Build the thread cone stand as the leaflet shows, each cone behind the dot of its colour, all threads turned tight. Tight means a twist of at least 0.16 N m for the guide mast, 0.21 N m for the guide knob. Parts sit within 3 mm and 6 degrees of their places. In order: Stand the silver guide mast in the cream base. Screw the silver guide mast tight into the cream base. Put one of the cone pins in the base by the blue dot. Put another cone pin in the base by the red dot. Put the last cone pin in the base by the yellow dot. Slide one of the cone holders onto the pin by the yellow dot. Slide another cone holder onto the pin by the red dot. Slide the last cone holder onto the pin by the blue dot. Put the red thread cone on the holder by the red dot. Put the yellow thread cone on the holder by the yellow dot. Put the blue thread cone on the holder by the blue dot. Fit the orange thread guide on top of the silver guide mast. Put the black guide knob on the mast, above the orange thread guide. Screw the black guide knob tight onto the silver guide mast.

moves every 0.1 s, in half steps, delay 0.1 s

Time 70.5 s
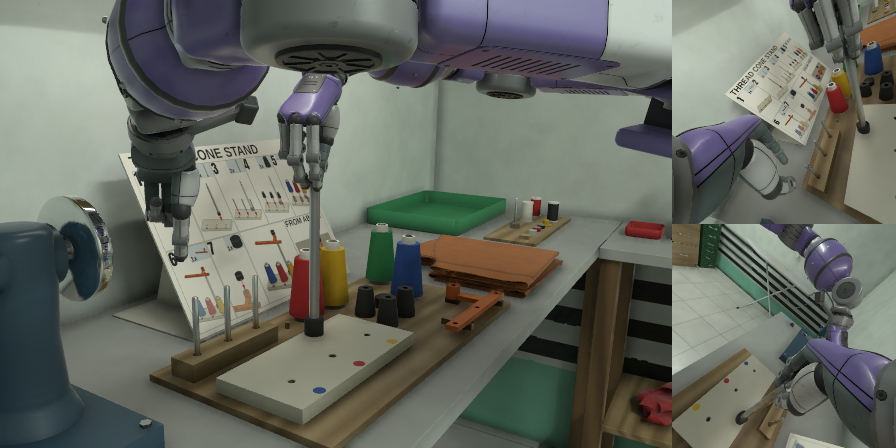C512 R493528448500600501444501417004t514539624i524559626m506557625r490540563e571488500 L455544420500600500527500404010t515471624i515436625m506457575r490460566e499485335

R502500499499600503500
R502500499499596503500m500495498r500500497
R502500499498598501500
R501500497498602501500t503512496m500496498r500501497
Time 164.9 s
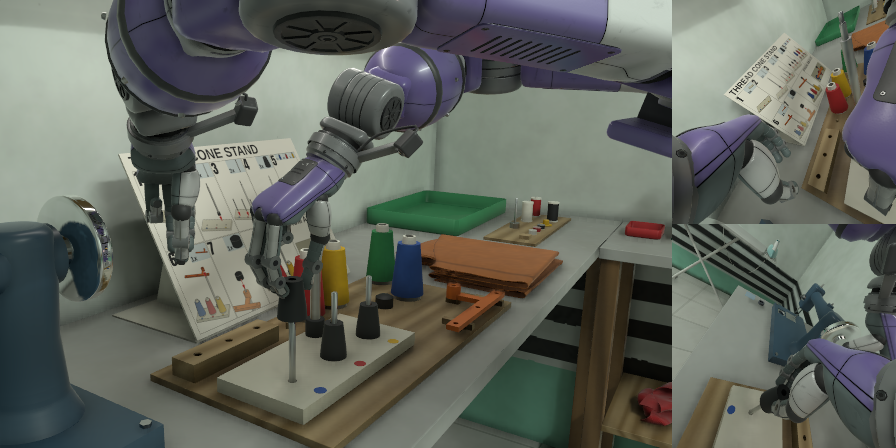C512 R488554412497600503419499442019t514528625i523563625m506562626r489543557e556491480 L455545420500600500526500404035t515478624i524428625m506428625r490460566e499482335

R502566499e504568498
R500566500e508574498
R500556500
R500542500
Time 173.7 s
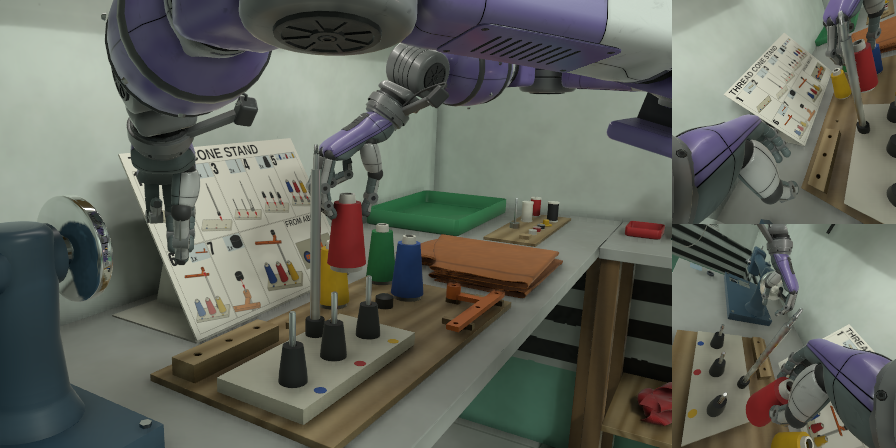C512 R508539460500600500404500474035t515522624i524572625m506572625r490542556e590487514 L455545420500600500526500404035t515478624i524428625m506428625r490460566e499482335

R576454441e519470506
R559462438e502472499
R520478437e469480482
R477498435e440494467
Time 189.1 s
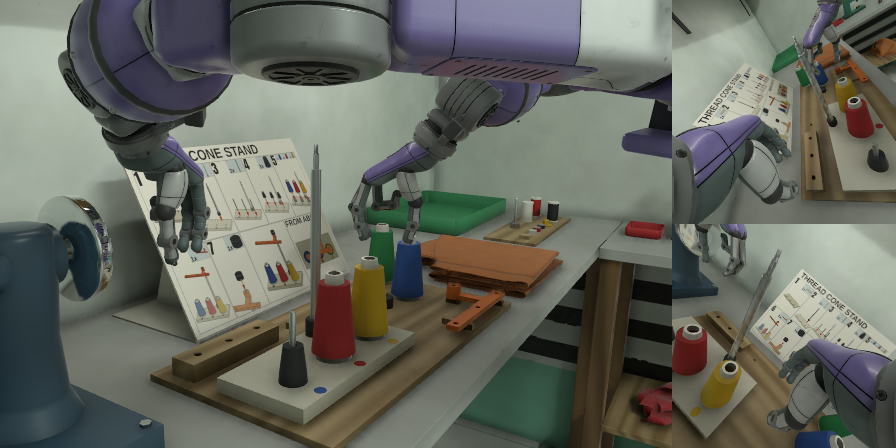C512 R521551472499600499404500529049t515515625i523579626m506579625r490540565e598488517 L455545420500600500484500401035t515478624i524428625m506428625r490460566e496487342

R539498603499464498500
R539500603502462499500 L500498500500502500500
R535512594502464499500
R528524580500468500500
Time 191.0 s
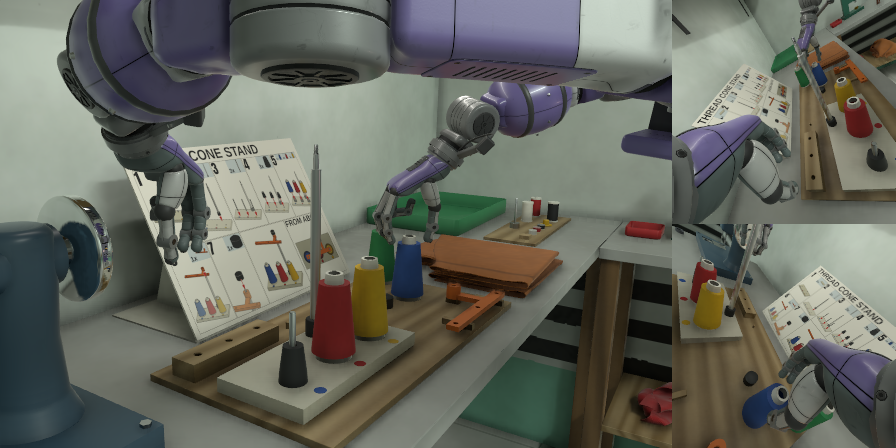C512 R531562501500600500400500490049t515515625i523579626m506579625r490540566e624491522 L455545420500600500483500401035t515478624i524428625m506428625r490460566e496487342

R502526499
R502516499
hold
hold
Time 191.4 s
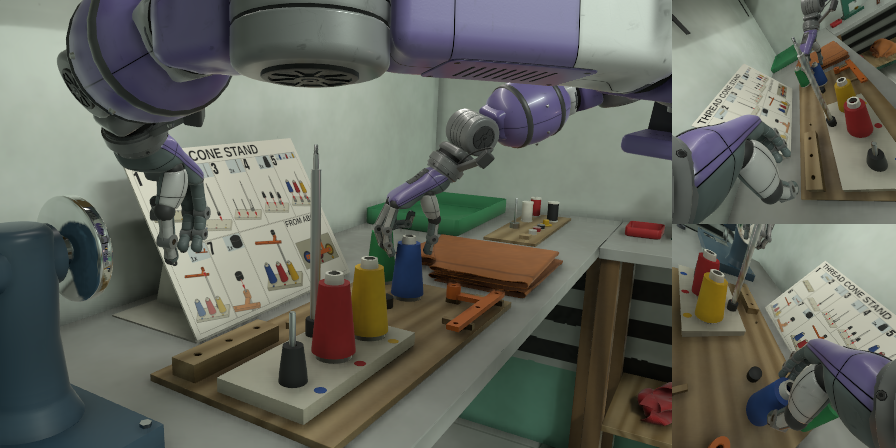C512 R532565501500600500400500490049t515515625i523579626m506579625r490540566e624492522 L455545420500600500483500401035t515478624i524428625m506428625r490460566e496487342

hold
Rt500505500i500495500m500495500
hold
Rt500505500i500494500m500495500
Rt500505500i500493500m500495500
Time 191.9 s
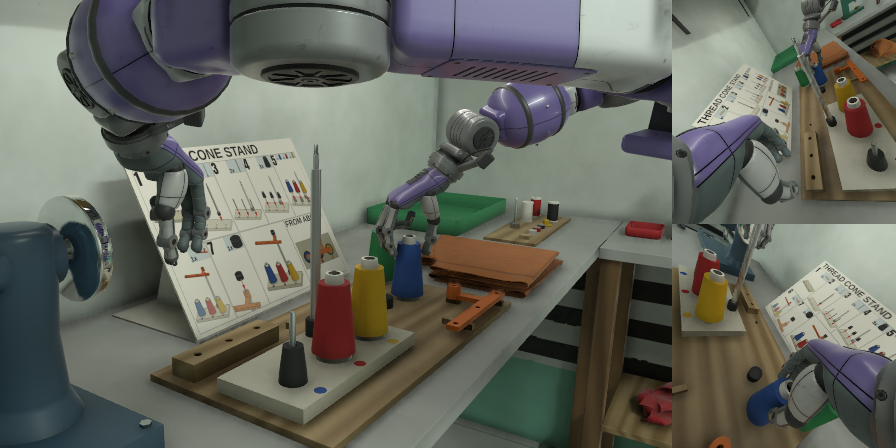C512 R532565501500600500400500490040t515519625i523574626m506574625r490540566e624492522 L455545420500600500483500401035t515478624i524428625m506428625r490460566e496487342

Ri500494500m500495500
Rt500501500i500498500m500499500
Rt500506499i500497499m500499499r500500499
Rt500511498i500496499m500497499r500500497
R500498500t501512498i499495499m500495499
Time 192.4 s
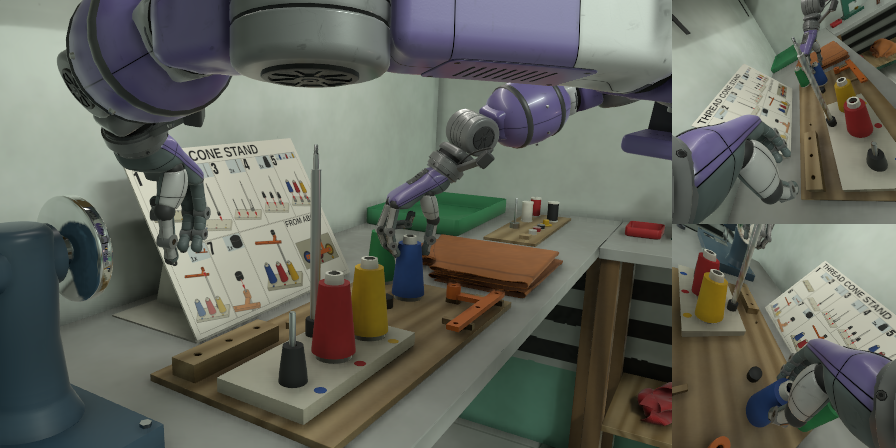C512 R532565501500600500400500490036t515520625i524571626m506572625r490540565e624492522 L455545420500600500483500401035t515478624i524428625m506428625r490460566e496487342

R497492499t501512498i499493499m500494499r500500497
R495478494m500494498r500500497
R492456484r500500497
R486434467r500500497
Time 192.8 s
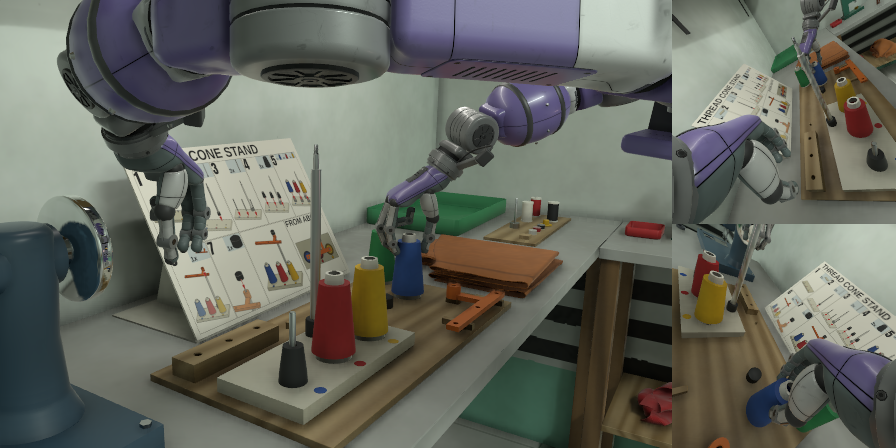C512 R531563501500600500400500490035t515521625i524570626m506572625r490540561e623491522 L455545420500600500483500401035t515478624i524428625m506428625r490460566e496487342

R482420449e484464499
R479420430r500501497e470462497
R479428415e457462494
R481436402500500500500e446466490
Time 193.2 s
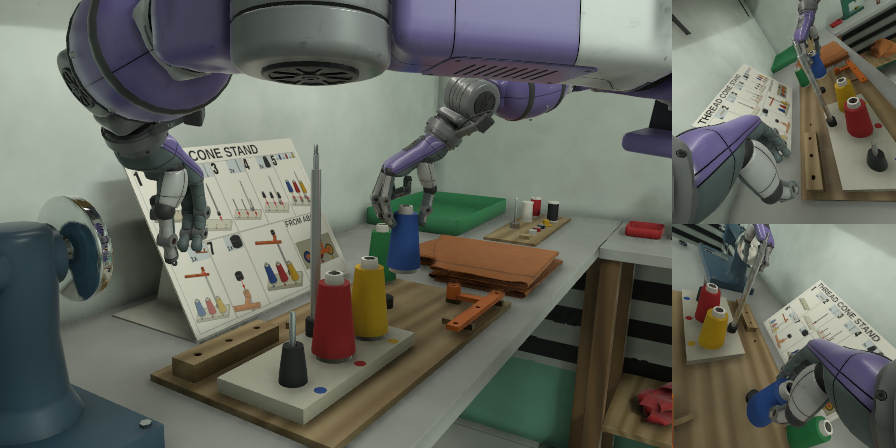C512 R527547489500600500400500490035t515521625i524570626m506572625r490541558e618484521 L455545420500600500483500401035t515478624i524428625m506428625r490460566e496487342

R481436396r500501499e441466489
R483444397e434466483
R482442395e428456475
R479444397
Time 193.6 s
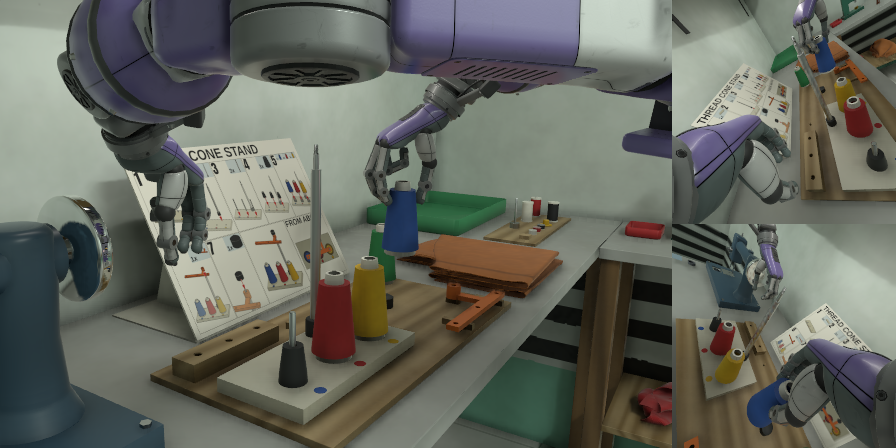C512 R524535468500600500400500490035t515521625i524570626m506572625r490542556e604476518 L455545420500600500483500401035t515478624i524428625m506428625r490460566e496487342

R474450397498500501500
R460458399
R443472410e407474441
R429482410e403476429
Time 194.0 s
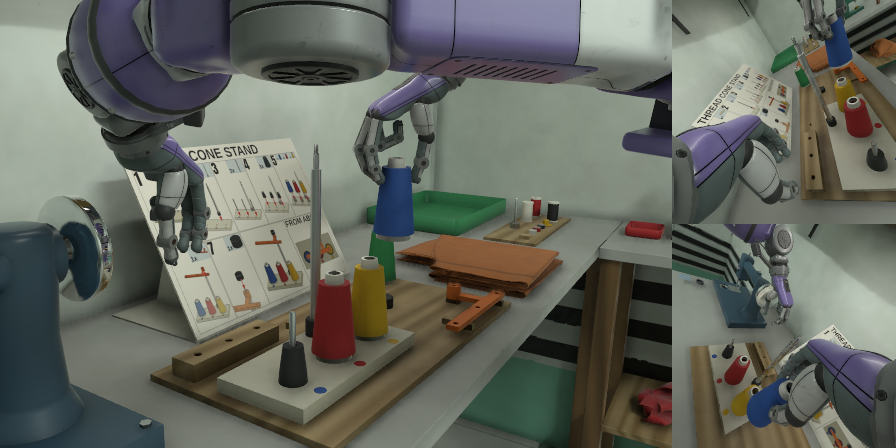C512 R517525448500600500400500490035t515521625i524570626m506572625r490542556e586469508 L455545420500600500483500401035t515478624i524428625m506428625r490460566e496487342

R424488412e407486423
R421488412e411494417
R421490416e421498416
R427504418e428508417
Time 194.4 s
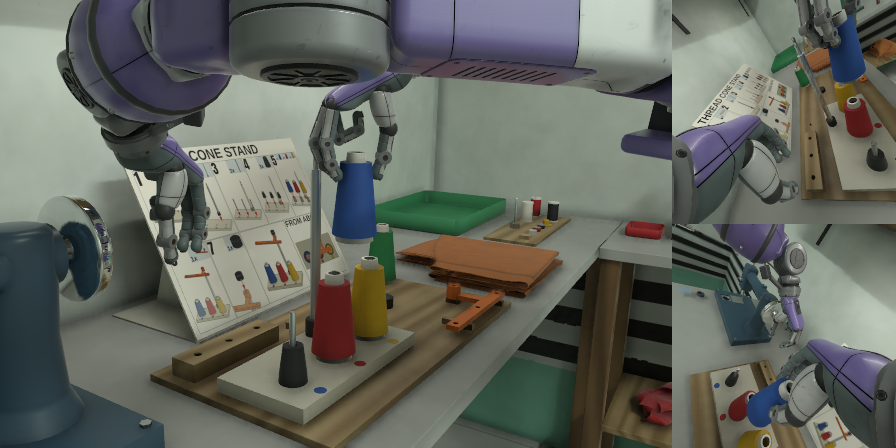C512 R502523430501600500400500491035t515521625i524570626m506572625r490542556e568467491 L455545420500600500483500401035t515478624i524428625m506428625r490460566e496487342

R437526426e442516426
R452548439e452528439
R467566451e458554456
R481562469e471566476 Le502494499
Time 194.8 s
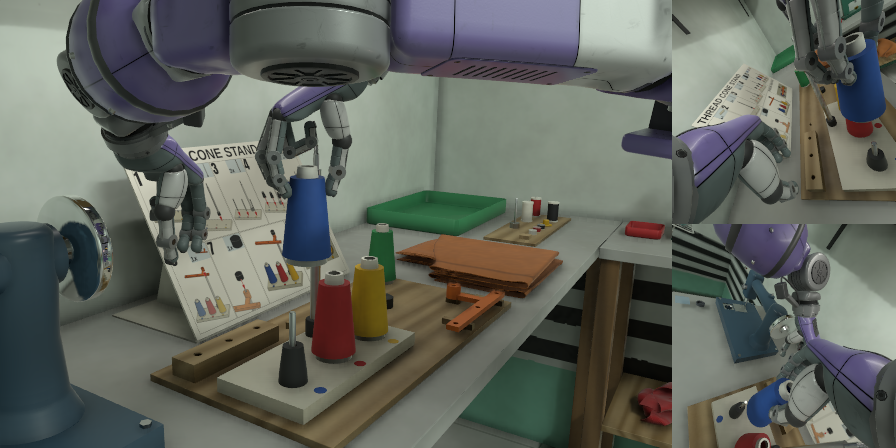C512 R490529415500600500400500490035t515521625i524570626m506572625r490542556e557473478 L455545420500600500483500401035t515478624i524428625m506428625r490460566e496487342

R492542484e484552490
R496518495t502511498r499501499e495526498
R499508498e497514499
hold
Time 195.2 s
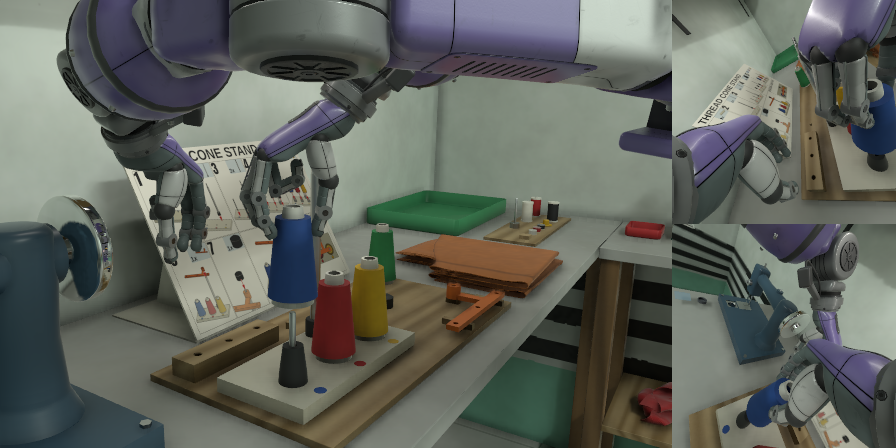C512 R488537412500600500400500490035t516521625i524570626m506571625r490543556e555481477 L455545420500600500483500401035t515478624i524428625m506428625r490460566e496486342

hold
hold
hold
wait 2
R500506500
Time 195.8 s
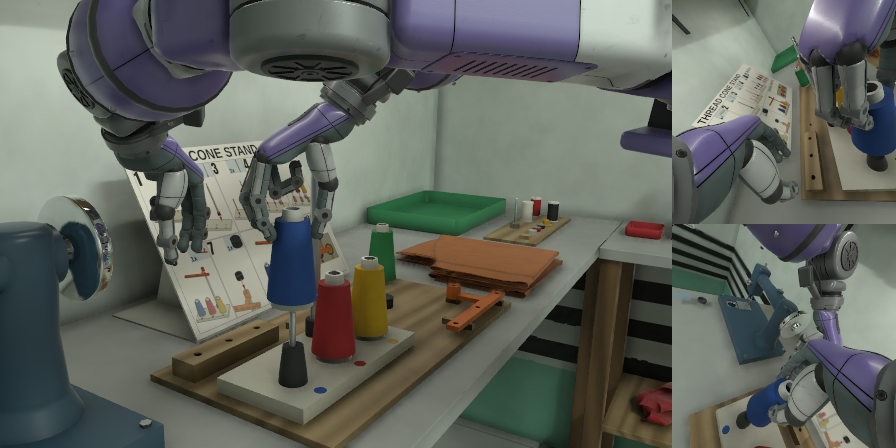C512 R488537412500600500400500490035t516521625i524570626m506571625r489543555e555481477 L455545420500600500483500401035t515478624i524428625m506428625r490460566e496486342

R500514500499500498500e499522503
R500532500e497548504
R498550501e497566504
R498566501e498580501
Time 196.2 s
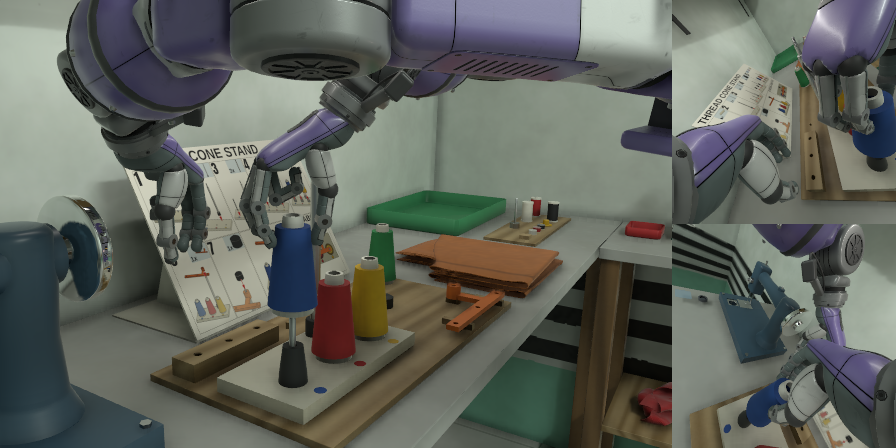C512 R488541412501600499400501490035t516521625i524570626m506571625r489543555e555489477 L455545420500600500483500401035t515478624i524428625m506428625r490460566e496486342

R500570500e504584498
R502568499e505572497
R500556500e507558496
R500542500e507544496 L500502500
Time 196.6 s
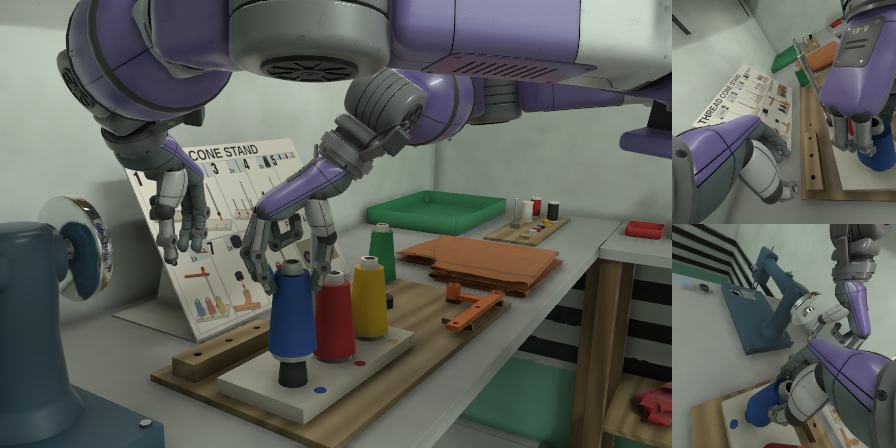C512 R488555412501600499400501490035t516521625i524570626m506571625r489543555e556504477 L455545420500600500483500401035t515478624i524428625m506428625r490460566e496486342

R500524500e505532497
R500516500
R500510500t500512497m500496499
hold
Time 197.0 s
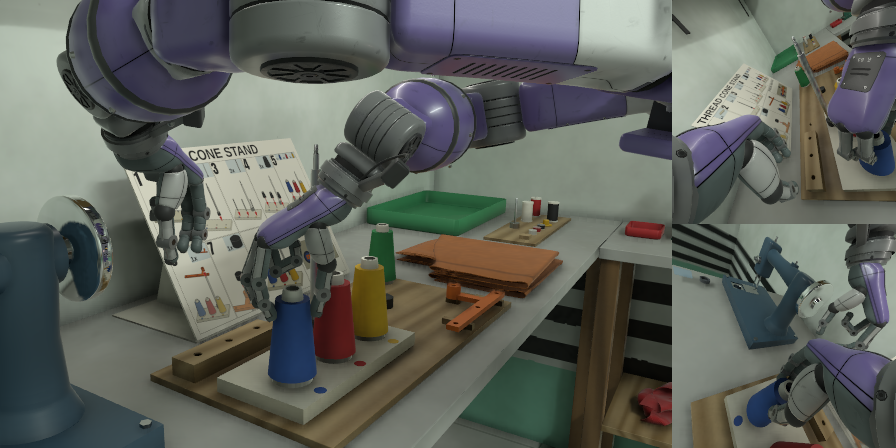C512 R488560412501600499400501490035t516521625i524570626m506571625r489543555e556508476 L455545420500600500483500401035t515478624i524428625m506428625r490460566e496486342

hold
hold
hold
hold
R500500500499500498500t500506499i500497499m500498499
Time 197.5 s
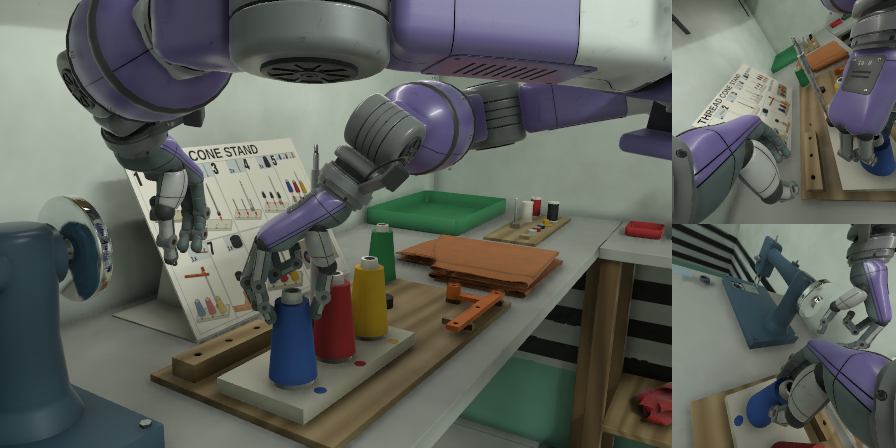C512 R488560412501600499400501490035t516521624i524570626m507572625r489543555e556508476 L455545420500600500483500401035t515478624i524428625m506428625r490460566e496486342

Rt500500501i500499500m500499500
Rt500499500i500501500m500501500
Rt500499500i500502500m500502500
Rt500499499i500503500m500503500
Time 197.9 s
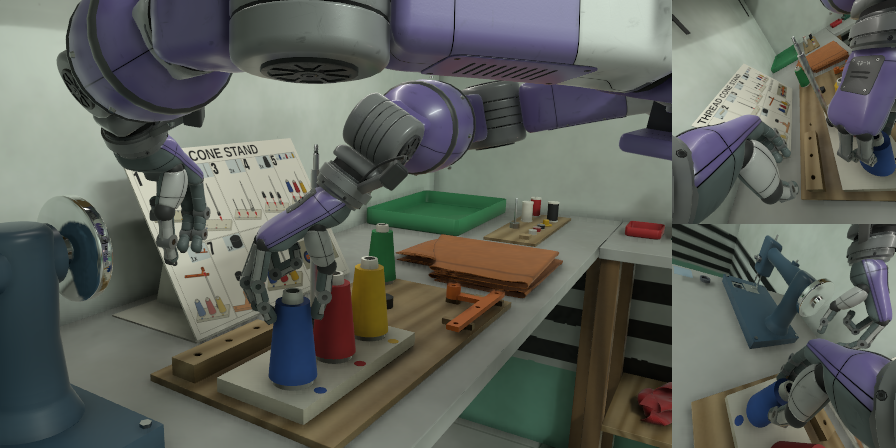C512 R488560412501600499400501490040t515519624i524572626m507574625r489543555e556508476 L455545420500600500483500401035t515478624i524428625m506428625r490460566e496486342

Rt500498500i500503500m500503500
Rt500495500i500508500m500505500r500498504
Rt500497500i500506499r501497506
Rr501498508
hold
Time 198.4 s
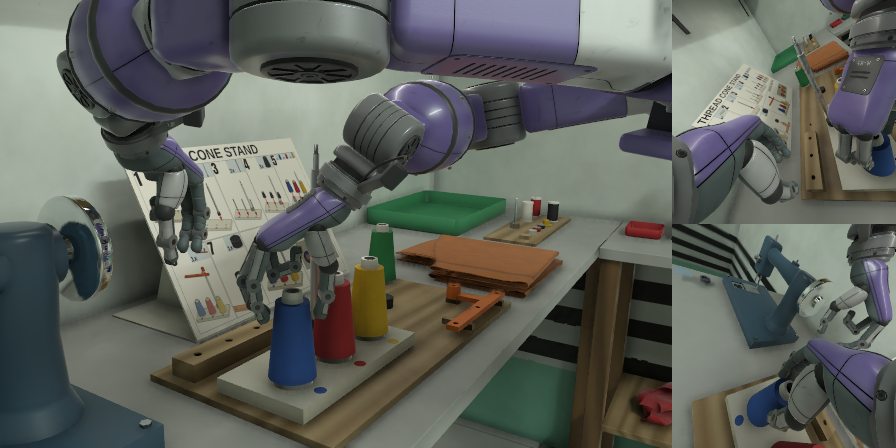C512 R488560412501600499400501490049t515515624i524579625m507579625r490540561e556508476 L455545420500600500483500401035t515478624i524428625m506428625r490460566e496486342

R501494502r500500504
R500482500
R504464505t500505500i500495500m500495500r500500502
R511444513
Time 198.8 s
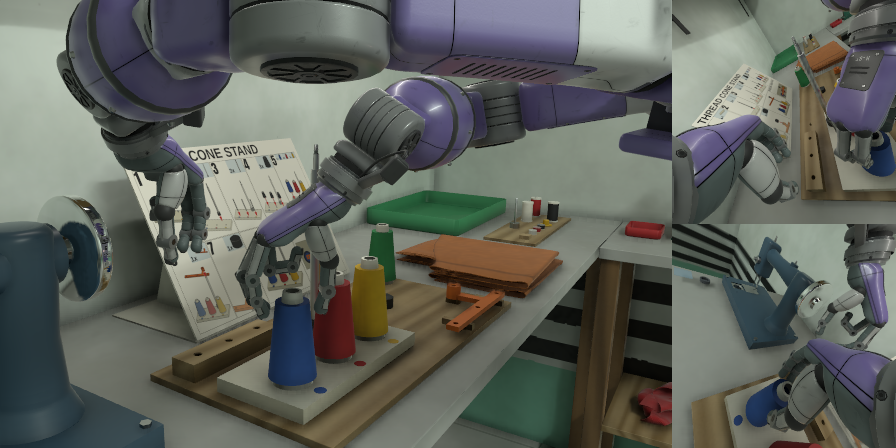C512 R488557412501600499400501490047t515516624i524578625m507578625r490540566e556507477 L455545420500600500483500401035t515478624i524428625m506428625r490460566e496486342

R526438530i500495500m500495500
R544446550t500504500i500496500m500495500
R566464563i500496500e547480577
R584484572t499500500i500499500m500499500e560486586
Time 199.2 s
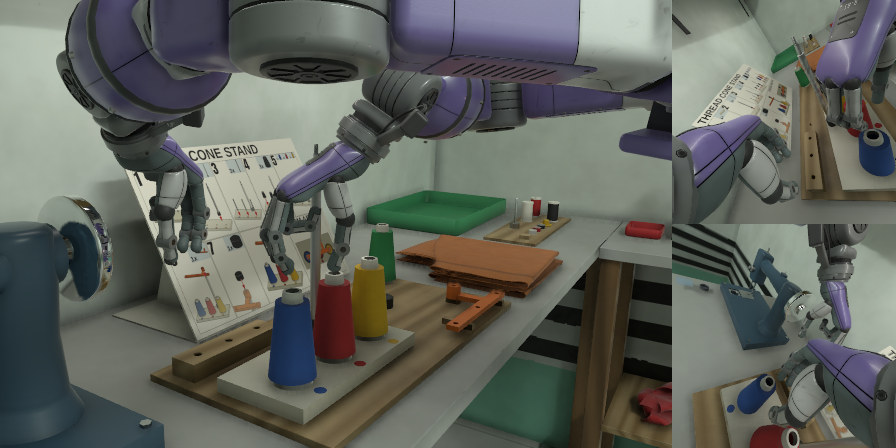C512 R497546421501600499400501490035t515522624i524572625m507571625r490540566e562502488 L455545420500600500483500401035t515478624i524428625m506428625r490460566e496486342

R593498573500500500500t500504499i499498500m500498499r500500499e571496586
R599506576t500501500m500499500r500499500e584504586
R599506574t500502500i500499500m500499500r500500499e588502575
R598510577502500499500t500505499i500498499m500497499r500500498
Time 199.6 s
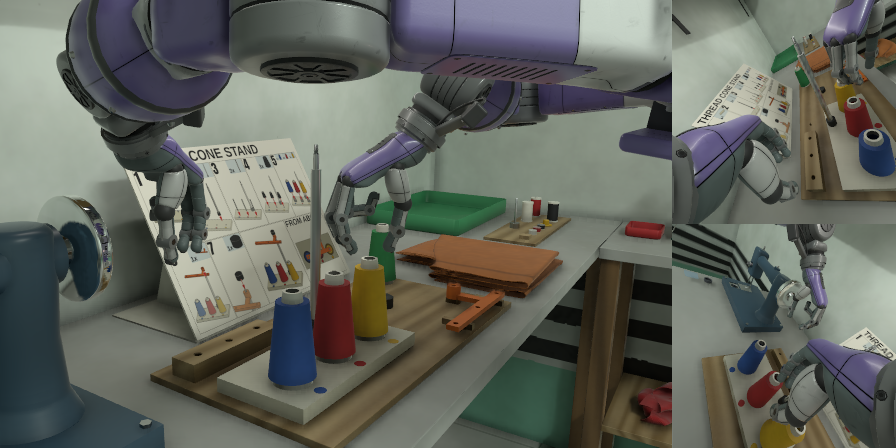C512 R516546436500600499400500490032t515523624i523570625m507570625r490540566e578501505 L455545420500600500483500401035t515478624i524428625m506428625r490460566e496486342

R589518581t500501500i501500500m500499500r500501500
R578528587t500504500i500498500m500498500r500500499
R560538591t500498501i500501501m500502501r500500501e618506547
R551548600e622504536
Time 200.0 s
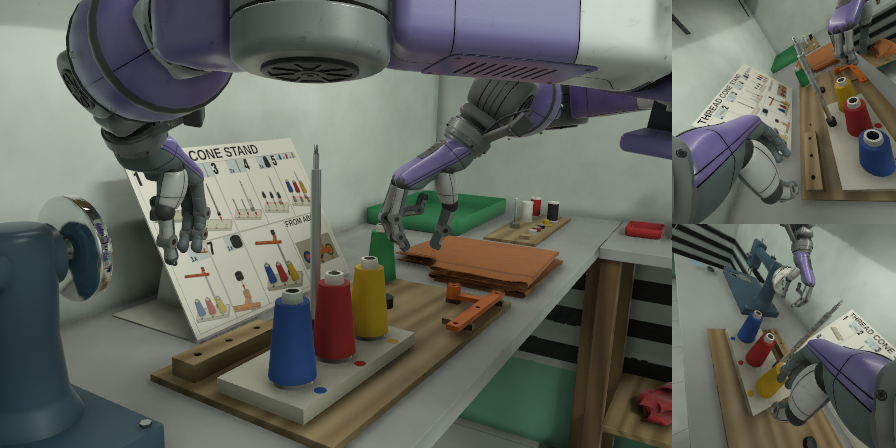C512 R531551453500600499400500490027t515527624i524569625m507568625r490540565e601503517 L455545420500600500483500401035t515478624i524428625m506428625r490460566e496486342

R544552603e619502524
R542556604e614502516
R538554601e604498507
R539554603e596496500
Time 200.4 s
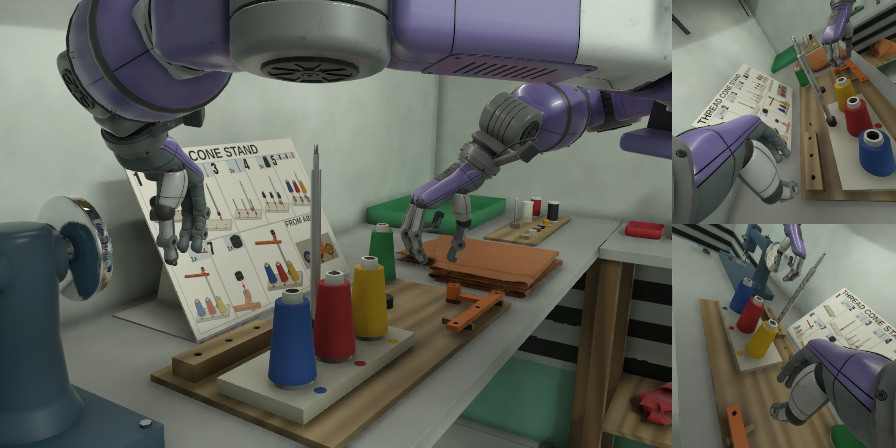C512 R540562474500600499400500490030t515524624i524570626m507570625r490540566e624504521 L455545420500600500483500401035t515478624i524428625m506428625r490460566e496486342

R541554598e585494496
R542556586e568494494
R539550570
R529536546
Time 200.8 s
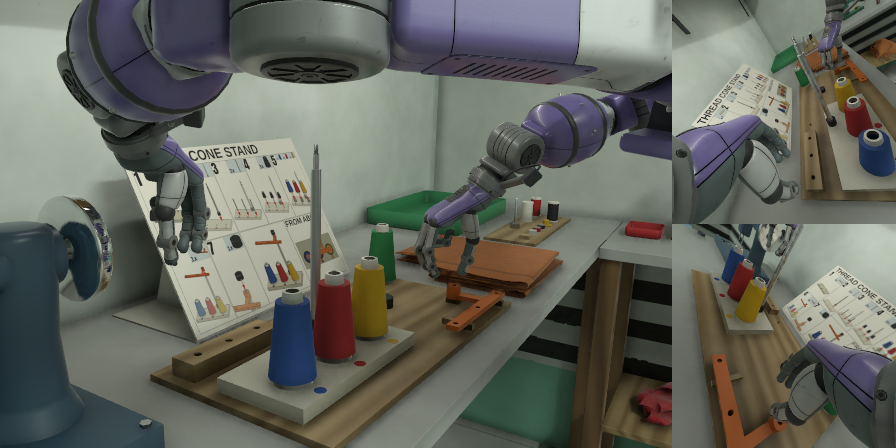C512 R548573492500600499400500490030t515524624i524570626m507570625r490540566e639502520 L455545420500600500483500401035t515478624i524428625m506428625r490460566e496486342

R519522524
hold
R502502504
hold
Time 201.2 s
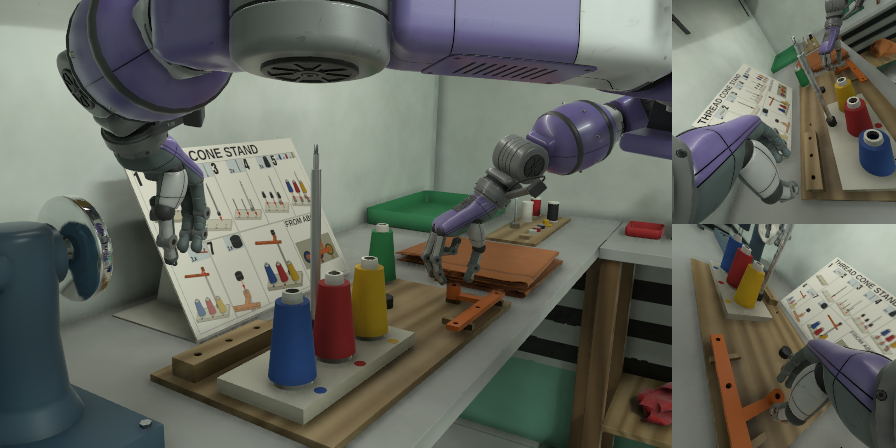C512 R551575495500600499400500491030t515524624i524570626m507570625r490540566e642502519 L455545420500600500483500401035t515478624i524428625m506428625r490460566e496486342

R500500500
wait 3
R499504498
R499510498
R499518498
R500524500
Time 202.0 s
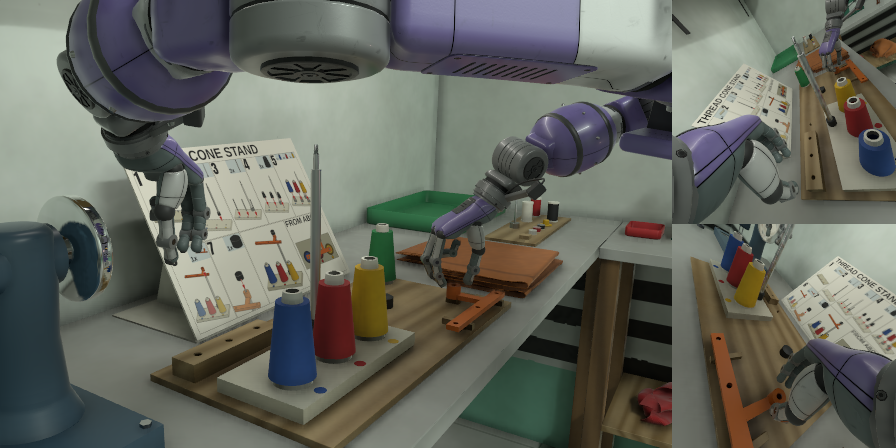C512 R550577494500600499400500491030t515524624i524570626m507570625r490540566e641503519 L455545420500600500483500401035t515478624i524428625m506428625r490460566e496486342

R500522500
R500514500
R498506501503500501500
hold
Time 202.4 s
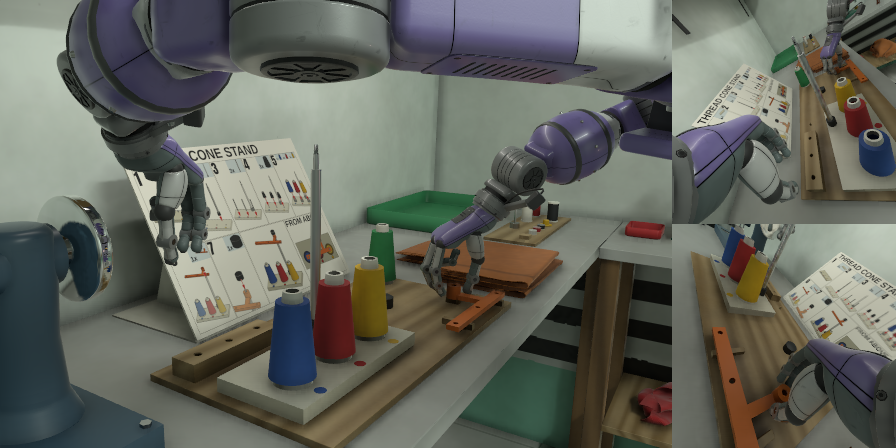C512 R550581495500600500400500491030t515524624i524570626m507570625r490540566e640505519 L455545420500600500483500401035t515478624i524428625m506428625r490460566e496486342

R500500500500500500500
Rt500503500i500497500m500497500
R500500500t500505500i500494500m500495500
Rt500505500m500495500
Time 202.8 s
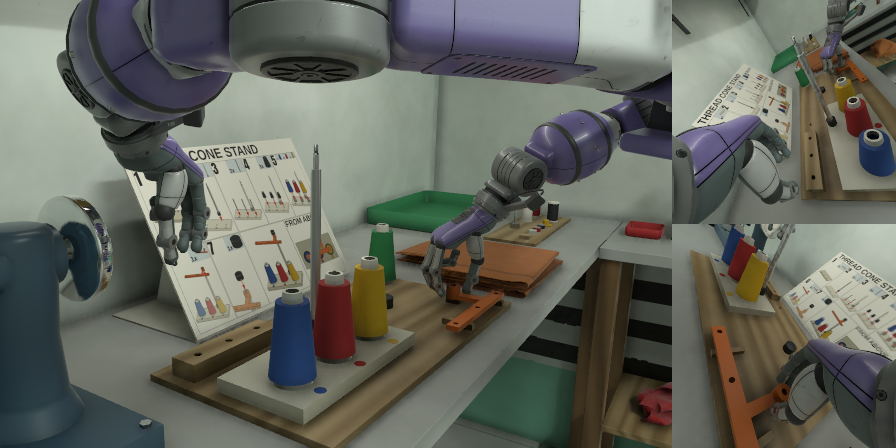C512 R550581495500600500400500491025t515527624i524567626m507567625r490540566e640505519 L455545420500600500483500401035t515478624i524428625m506428625r490460566e496486342

Rt500505500i500494500m500495500
Rt500505500i500494500m500494500
Rt500505500i500499500m500494500
Rt500504499i500497499m500498499
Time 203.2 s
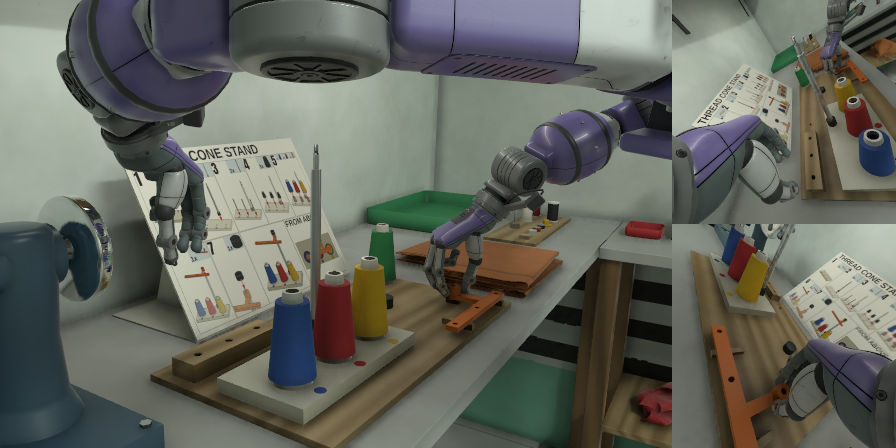C512 R550580495500600500400500491018t515529625i524563626m507562626r490540566e640505519 L455545420500600500483500401035t515478624i524428625m506428625r490460566e496486342

Rt501511497i499494498m499496498r500500499
Rt502517494i498491497m499493496r500500497
Rt502518494i498490497m499492496
Rt502518494i498489497m500491496r500500497
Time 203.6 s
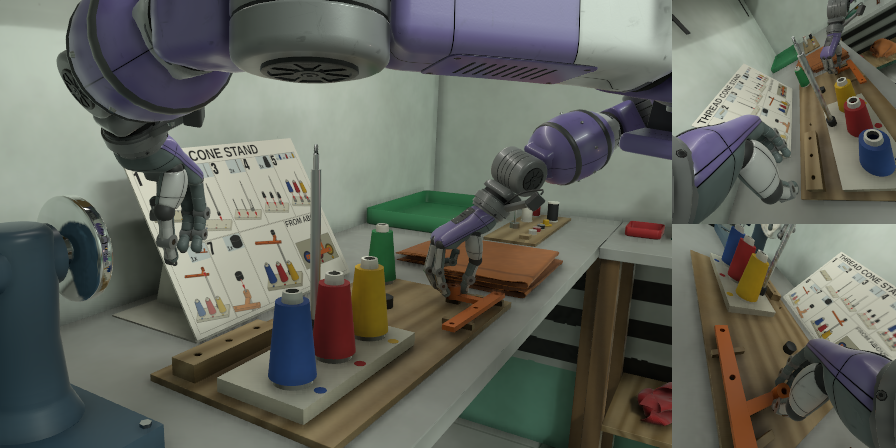C512 R550581495500600500400500491016t515531624i524562626m506562625r490540563e640505519 L455545420500600500483500401035t515478624i524428625m506428625r490460566e496486342

R500496500t501512497i499492498m500494498r500500497
R500490500
R500480500r500500497
R500470500t501513496
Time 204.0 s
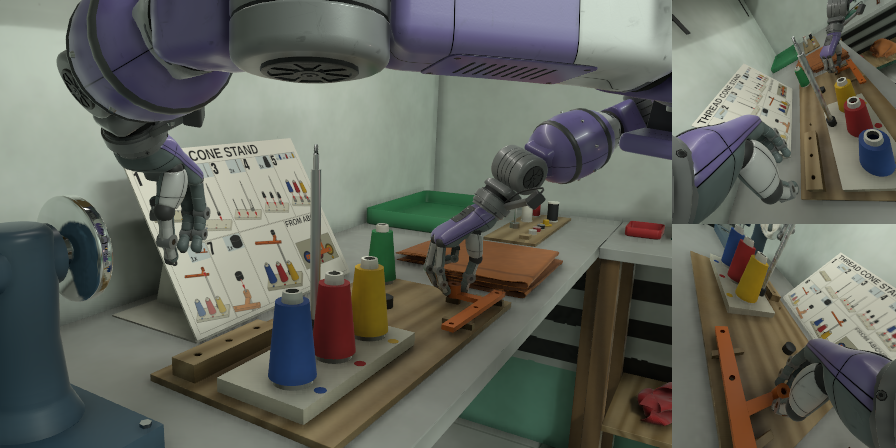C512 R550579495500600500400500491016t515530625i524562626m506561625r490540560e641504519 L455545420500600500483500401035t515478624i524428625m506428625r490460566e496486342

R496458497t501514496r500501497
R493444495
R488430490
R484418486r500501499
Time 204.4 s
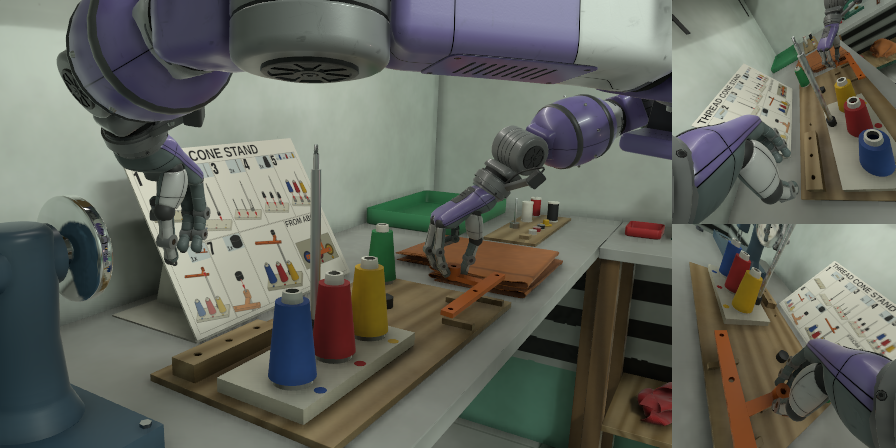C512 R549568494500600500400500491016t515531625i524562626m506561625r490541557e642501520 L455545420500600500483500401035t515478624i524428625m506428625r490460566e496486342

R480416481e483472506
R474416479
R466424472
R456430464t501515495i498492497r500501499
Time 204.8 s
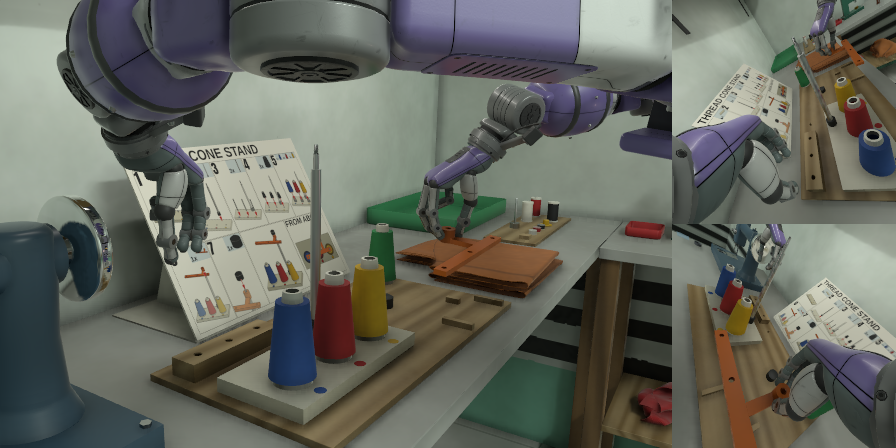C512 R544551489500600500400500491016t515531625i524562626m506561625r490542556e637496521 L455545420500600500483500401035t515478624i524428625m506428625r490460566e496486342

R449436458t501513496
R445438456
R443438452e418474500
R444440454e423472497
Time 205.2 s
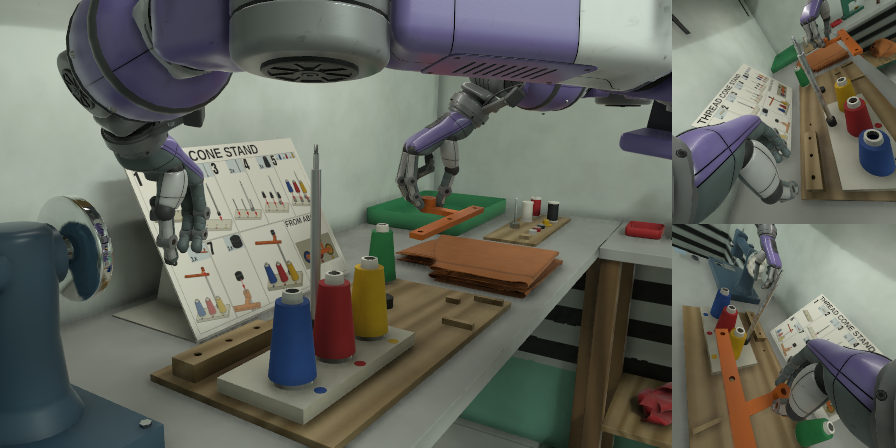C512 R533538480500600500400500491016t515530624i523561625m506561625r490543555e621492522 L455545420500600500483500401035t515478624i524428625m506428625r490460566e496486342

R446440453e422468491
R444440454
R444438454
R443438452
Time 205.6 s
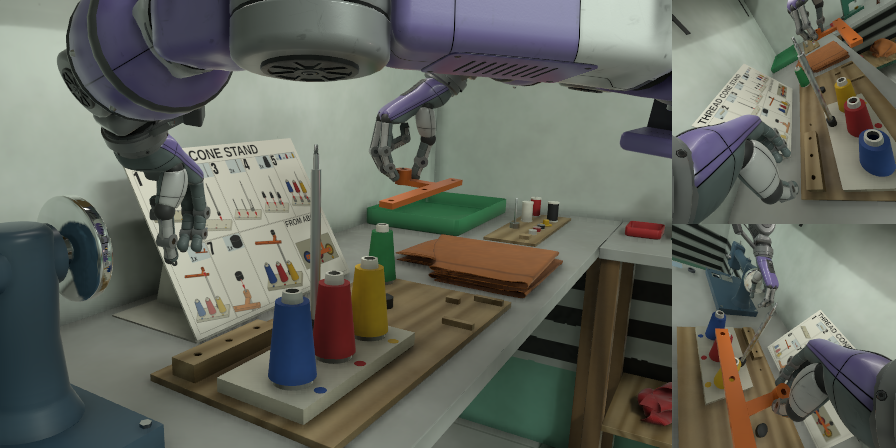C512 R522526471500600500400500491016t515530624i523561625m506561625r490543555e605486519 L455545420500600500483500401035t515478624i524428625m506428625r490460566e496486342

R443438452
R444444454
R441448451e431460463
R439460447501498502500
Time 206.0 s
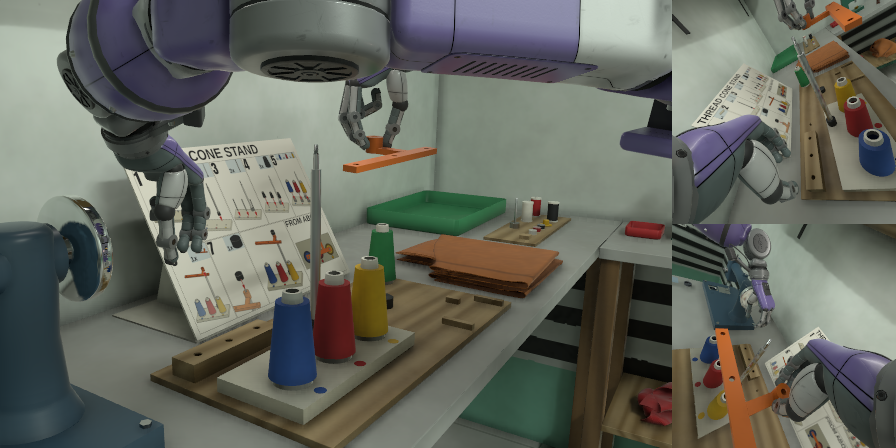C512 R510514461501600500400501490016t515530624i523561625m506561625r490543555e590478512 L455545420500600500483500401035t515478624i524428625m506428625r490460566e496486342

R435472445
R433482444
R441490451
R451496459t500515496i499492498
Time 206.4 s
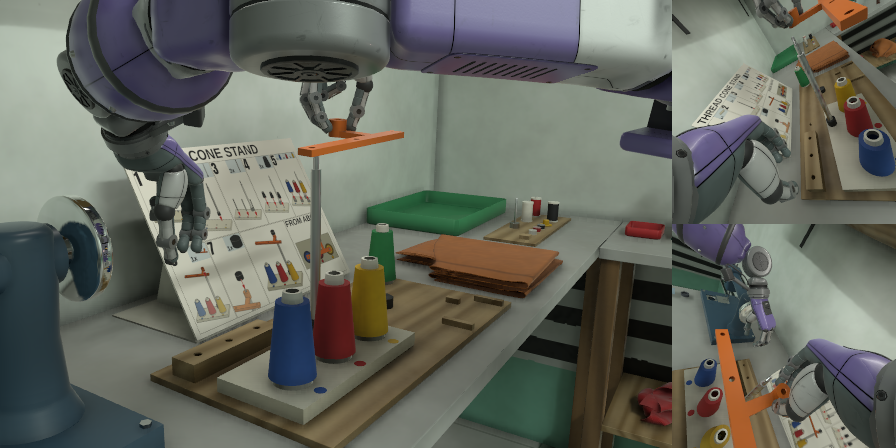C512 R497510450500600500401500490016t515530624i523561625m506561625r490543555e576475502 L455545420500600500483500401035t515478624i524428625m506428625r490460566e496486342

R473502476t500516495m500494497
R488504490t500514496i499493498m500495498
R497504499
Rt501513496
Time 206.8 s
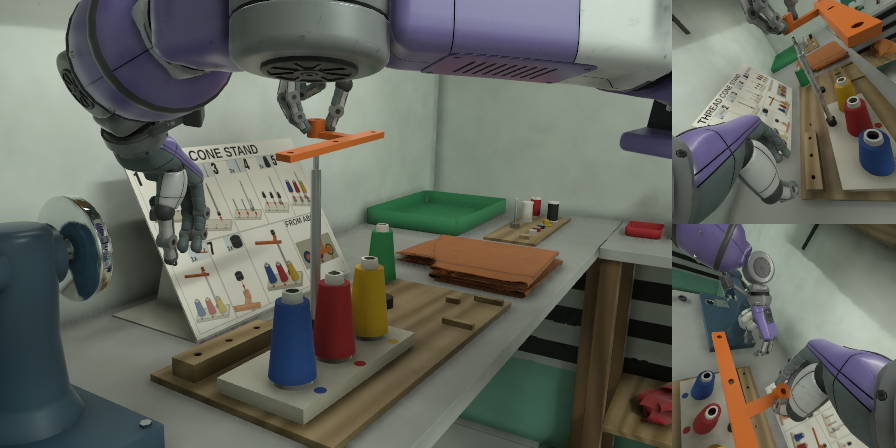C512 R493510446500600500401500490016t514531624i524562626m506562625r490543555e572475499 L455545420500600500483500401035t515478624i524428625m506428625r490460566e496486342

hold
hold
hold
R501500502497500499500
R499502503493500499500
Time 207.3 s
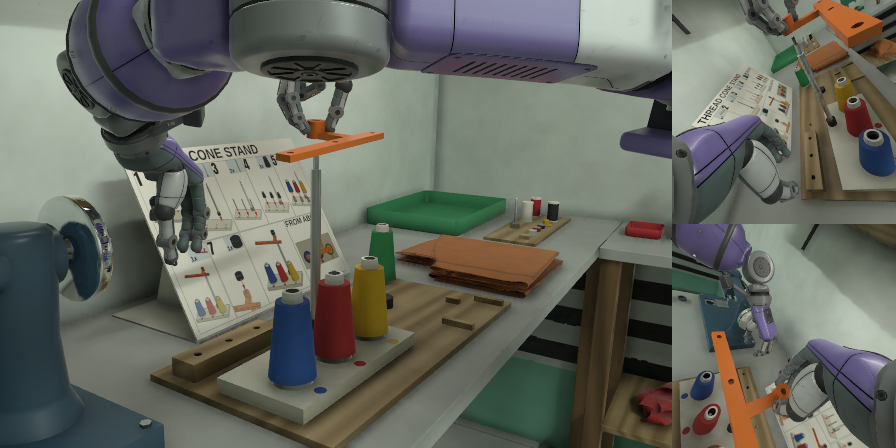C512 R493510446500600500401500490016t514531624i524561626m506562625r490543555e573475499 L455545420500600500483500401035t515478624i524428625m506428625r490460566e496486342

R499504503488500499500
R500508504488500497500
R502510504488500497500
R501514502
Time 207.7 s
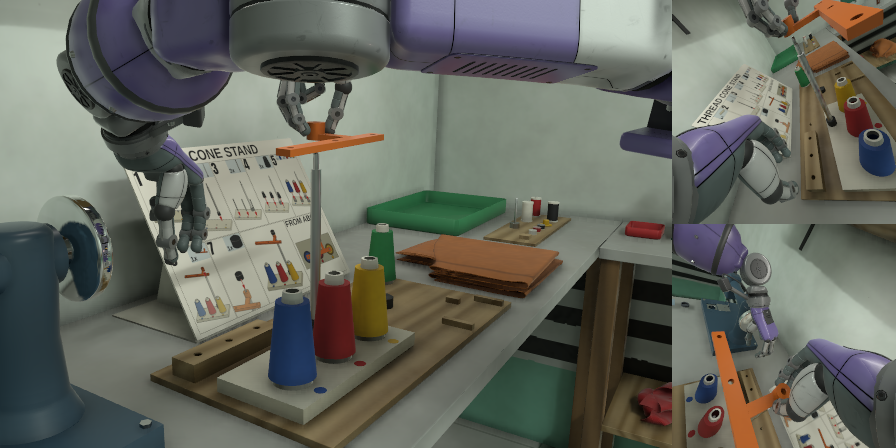C512 R493511447501600493401500490016t514531624i524561626m506562625r490543555e574478501 L455545420500600500483500401035t515478624i524428625m506428625r490460566e496486342

R500518500496498500500
R500520500e501504502
R500522500
R500522500
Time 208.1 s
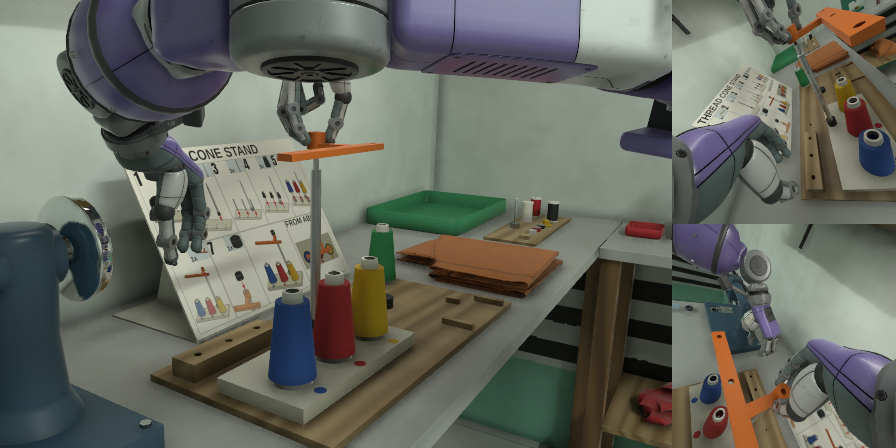C512 R493515447501599490401500489016t514531624i524561626m506562625r490543555e574480502 L455545420500600500483500401035t515478624i524428625m506428625r490460566e496486342

R500524500
R500522500
R500518500t502513496i499492497
R500512500
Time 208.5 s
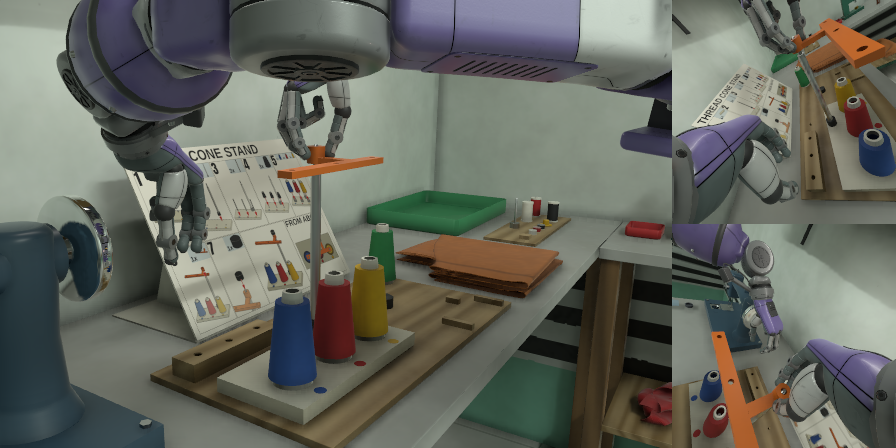C512 R493520447501599490401500489016t514531624i524561626m506562625r490543555e574483502 L455545420500600500483500401035t515478624i524428625m506428625r490460566e496486342

R500506500
hold
hold
hold
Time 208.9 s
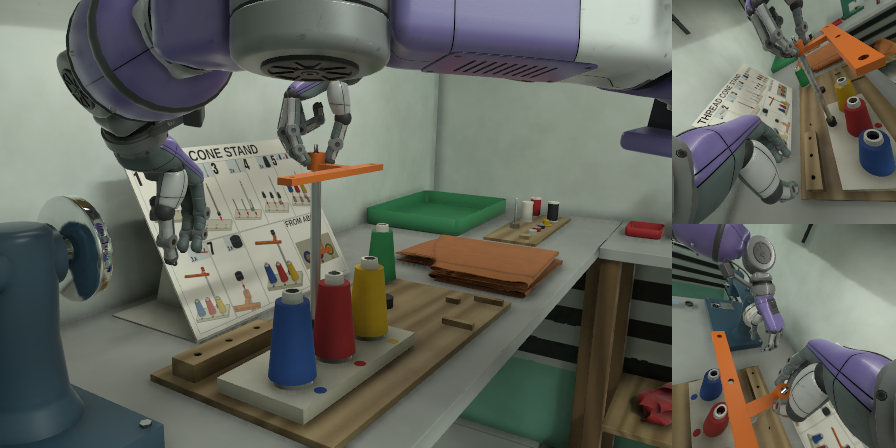C512 R493521447501599490401500489016t514531624i524561625m506562625r490543555e574483503 L455545420500600500483500401035t515478624i524428625m506428625r490460566e496486342

hold
Rt501507498i499496499m500497499 L506486499499490498500
Rt499500500i500499500m500499500 L517470498499476494500
Rt500499500i500501500m500501500 L535444499501458488500
R500498500t500499500i500502500m500502500 L550426498504444485500
